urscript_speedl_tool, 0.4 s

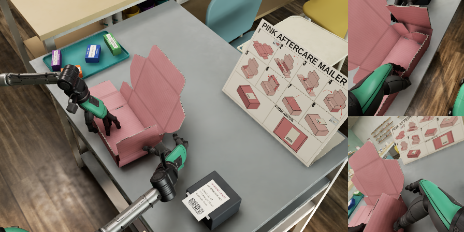R -39 1004 703, -50 44 75, 86 15 49, 96, tips 14 -10 124, 21 98 126, 4 103 125, -13 103 122, -27 99 105. L -282 1039 783, -33 93 -13, -93 -35 -10, 46, tips 24 -62 112, 21 -106 124, -6 -141 112, -12 -108 122, -29 -103 103. Base. Camera 1895, 0 78 63, 100 0 0

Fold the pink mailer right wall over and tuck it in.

speedl(in_tool([0.034, -0.004, 0.050, 0.05, 0.03, 0.06]), a=5) # right
rq_move(3) # right
set_thumb([0.000, 0.000, 0.000]) # right
set_index([0.000, 0.000, 0.000]) # right
set_middle([0.000, 0.000, 0.000]) # right
set_ring([0.000, 0.000, 0.000]) # right
set_little([0.000, 0.000, 0.000]) # right
speedl(in_tool([0.000, 0.000, 0.000, 0.00, 0.00, 0.00]), a=5) # left
rq_move(173) # left
set_thumb([0.000, 0.000, 0.000]) # left
set_index([0.000, 0.000, 0.000]) # left
set_middle([0.000, 0.000, 0.000]) # left
set_ring([0.000, 0.000, 0.000]) # left
set_little([0.000, 0.000, 0.000]) # left
set_base([0.000, 0.000, 0.000])
